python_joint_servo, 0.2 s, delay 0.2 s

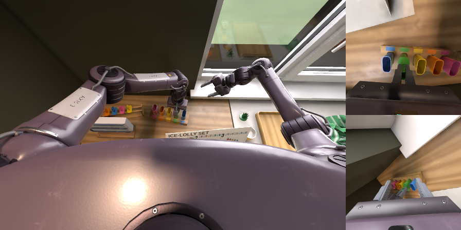R joints 34 39 -32 68 -73 -5 125, 547 -200 223, 15 61 -78, -52 -62 -59, 65. L joints 68 -2 -110 56 -62 -8 -44, 463 -27 121, -1 1 -100, 23 97 0, 7. Torso joints 921. Base. Head 0 66. Camera 113 -2 848, 40 0 -92, 0 -100 0
right.servo_j([0.593, 0.676, -0.559, 1.189, -1.277, -0.089, 2.184])
right.gripper.move(0.065)
left.servo_j([1.181, -0.038, -1.925, 0.971, -1.085, -0.139, -0.760])
left.gripper.move(0.007)
torso.move(0.921)
base.move(0.000, 0.000, 0.000)
head.move(0.001, 1.153)

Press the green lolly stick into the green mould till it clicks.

right.servo_j([0.593, 0.678, -0.558, 1.192, -1.279, -0.089, 2.187])
left.servo_j([1.182, -0.035, -1.924, 0.980, -1.087, -0.142, -0.755])
left.gripper.move(0.026)
